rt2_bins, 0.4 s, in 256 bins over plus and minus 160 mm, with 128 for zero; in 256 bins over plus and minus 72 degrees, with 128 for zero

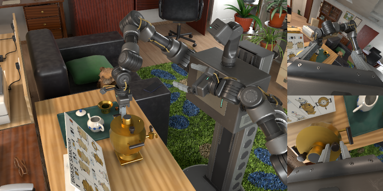R 525 -169 227, 0 0 -100, -29 -96 0, 31. L 362 60 503, 25 -97 -7, -93 -26 28, 110. Base. Camera 1052 829 1094, -45 -70 -56, -84 54 1

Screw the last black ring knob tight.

0 128 129 128 128 128 205 183 128 128 128 128 128 128 0 128 128 128
